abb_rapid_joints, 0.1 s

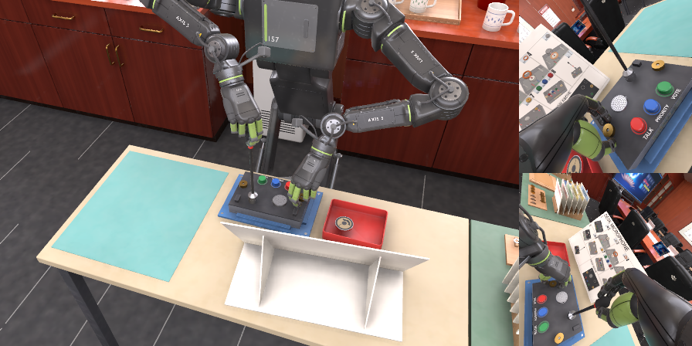R joints 121 24 -119 106 89 -38 42, 474 11 1080, -1 0 -100, 71 70 0, 13, tips 15 33 125, 25 60 126, 6 61 126, -10 43 56, -22 42 51. L joints 60 52 -90 120 28 -58 64, 429 142 860, 0 0 -100, -94 34 0, 31, tips 15 -24 124, 24 -70 125, 6 -70 125, -10 -40 66, -22 -39 60. Torso joints 471. Base. Camera 1280 329 1789, -68 -25 -69, -32 95 -2
T_ROB_R: MoveAbsJ [120.7,23.6,-118.7,106.3,88.7,-37.9,42.5], vmax, fine, tool0;
T_ROB_R: g_MoveTo 12.8;
T_ROB_R: Set_thumb [14.9,32.7,124.8];
T_ROB_R: Set_index [24.8,60.0,126.1];
T_ROB_R: Set_middle [5.8,60.9,125.6];
T_ROB_R: Set_ring [-10.1,42.5,56.1];
T_ROB_R: Set_little [-21.8,41.6,51.1];
T_ROB_L: MoveAbsJ [59.7,51.7,-90.3,119.8,27.9,-58.2,63.9], vmax, fine, tool0;
T_ROB_L: g_MoveTo 31.2;
T_ROB_L: Set_thumb [14.9,-23.7,124.2];
T_ROB_L: Set_index [23.6,-69.6,125.3];
T_ROB_L: Set_middle [6.1,-70.1,125.1];
T_ROB_L: Set_ring [-9.9,-40.4,65.6];
T_ROB_L: Set_little [-21.6,-38.8,59.6];
Set_torso [471.4];
Set_base [0.0,0.0,0.0];

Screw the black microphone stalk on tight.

T_ROB_R: MoveAbsJ [119.6,20.7,-115.1,108.9,75.8,-51.1,71.2], vmax, fine, tool0;
T_ROB_R: g_MoveTo 0.0;
T_ROB_R: Set_thumb [19.3,47.6,120.0];
T_ROB_R: Set_index [22.9,52.1,123.2];
T_ROB_R: Set_middle [5.6,52.3,121.8];
T_ROB_R: Set_ring [-10.6,42.1,56.5];
T_ROB_R: Set_little [-21.1,40.8,51.7];
T_ROB_L: MoveAbsJ [59.5,51.8,-90.4,119.7,27.7,-58.2,63.9], vmax, fine, tool0;
T_ROB_L: g_MoveTo 32.7;
T_ROB_L: Set_thumb [14.2,-23.0,124.4];
T_ROB_L: Set_index [23.6,-70.0,125.5];
T_ROB_L: Set_middle [6.1,-70.0,125.7];
T_ROB_L: Set_ring [-9.9,-40.6,65.8];
T_ROB_L: Set_little [-21.4,-38.7,59.6];
Set_base [-0.2,-0.1,0.0];
